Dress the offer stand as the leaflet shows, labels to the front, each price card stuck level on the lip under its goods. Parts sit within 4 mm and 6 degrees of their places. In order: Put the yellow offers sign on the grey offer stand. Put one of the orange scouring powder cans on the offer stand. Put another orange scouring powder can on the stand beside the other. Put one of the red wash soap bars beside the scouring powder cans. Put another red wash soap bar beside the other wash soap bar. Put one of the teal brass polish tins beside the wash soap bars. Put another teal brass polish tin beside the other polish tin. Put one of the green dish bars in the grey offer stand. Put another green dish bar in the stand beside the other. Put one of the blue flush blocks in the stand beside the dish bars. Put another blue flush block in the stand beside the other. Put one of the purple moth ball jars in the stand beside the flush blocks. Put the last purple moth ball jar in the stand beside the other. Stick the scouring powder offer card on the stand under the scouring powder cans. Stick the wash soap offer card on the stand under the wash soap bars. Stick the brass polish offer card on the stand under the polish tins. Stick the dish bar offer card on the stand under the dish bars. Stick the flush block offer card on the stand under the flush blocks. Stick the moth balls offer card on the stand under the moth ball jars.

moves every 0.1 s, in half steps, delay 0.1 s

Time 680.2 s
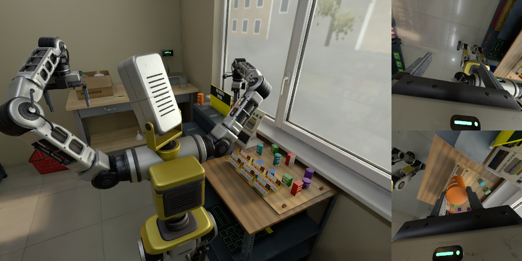C528 R557609540501600500539500592045e566565467 L380575438500600501591500541110e386555373

B561500501
B565500501
B567500501
B569500501
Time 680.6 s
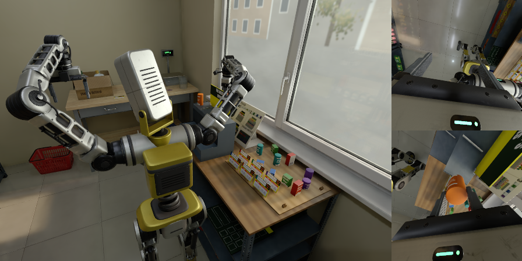C528 R546609566501600500538500592045e555565491 L368575463500600500591500541110e376555397

B570500501
B569500501
B567500501
B565500501
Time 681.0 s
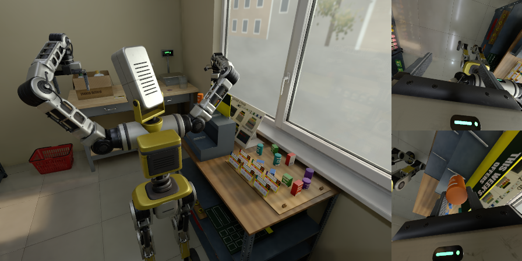C528 R533609594501600500538500592045e542565519 L355575491500600500591500542110e363555424

R501498497 B561500501
B556500501
B551500501
B544500501
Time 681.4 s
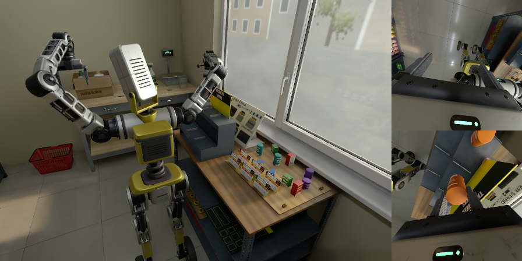C528 R521609618501600500538500593045e531565544 L344575514500600500591500542110e352555448

B536500500
B528500500
B520500500
B512500500
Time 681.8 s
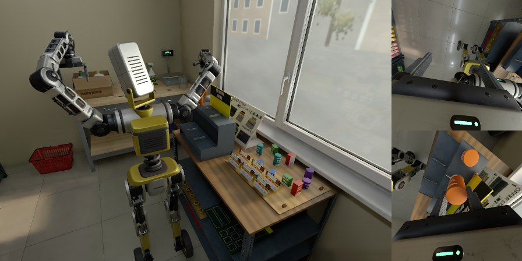C528 R515609631501600500538500593045e524565559 L338575527500600500591500542110e345555463

hold
hold
hold
hold
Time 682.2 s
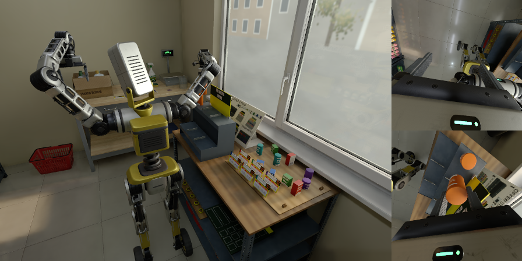C528 R514609632501600500538500593045e523565562 L337575529500600500591500542110e344555466

hold
hold
hold
R500516500
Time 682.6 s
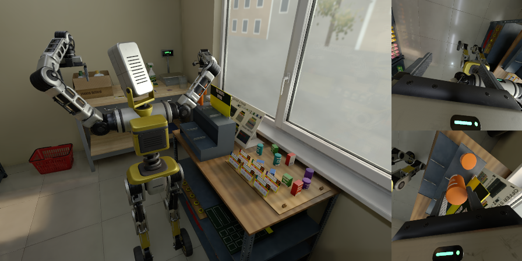C528 R514609633501600500538500593045e523565562 L337575529500600500591500542110e344555466

R502538499
R504566498
R504582500501502502500
R503572501
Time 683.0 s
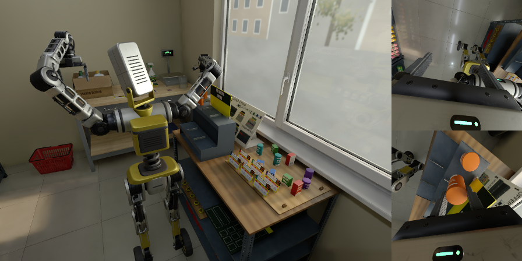C528 R515619632501600500538500593045e526567561 L337575529500600500591500542110e344555466

R502550499
R499524498
hold
hold
